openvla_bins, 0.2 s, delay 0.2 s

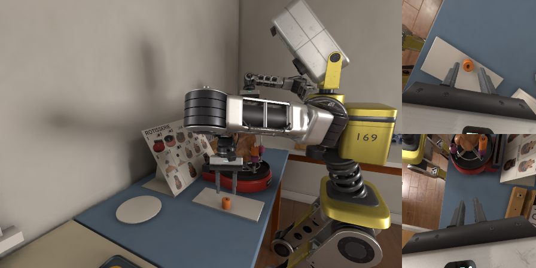R 284 -138 1114, -5 96 -26, -99 -1 17, 20. L 88 197 670, 0 100 4, -99 -1 17, 44. Base. Camera 435, -3 -97 -24

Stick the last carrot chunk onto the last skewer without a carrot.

128 128 128 128 128 128 46 128 144 132 128 128 128 107 128 128 128
